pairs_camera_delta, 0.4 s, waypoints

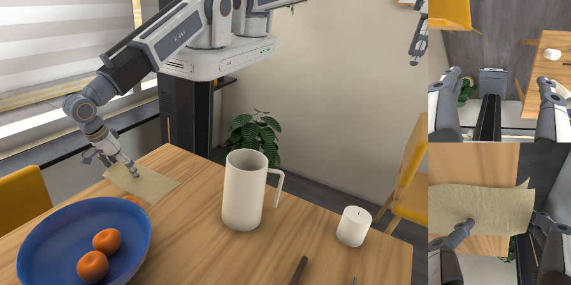R -286 83 864, 24 70 67, -82 -22 52, 88, tips 0 -53 145, 12 52 147, -12 52 147. L 524 -229 708, -3 86 50, -57 40 -72, 126, tips 0 75 145, 12 -74 147, -12 -74 147. Camera 1243, 3 -87 -50

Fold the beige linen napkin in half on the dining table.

R: position x=-2 y=+4 z=+3 rotation rx=-0.1 ry=+0.1 rz=-0.2 grip=+13 thumb thumb_x=+0 thumb_y=-9 thumb_z=+0 index index_x=+0 index_y=+5 index_z=+0 middle middle_x=+0 middle_y=+5 middle_z=+0 | L: position x=+0 y=+0 z=+0
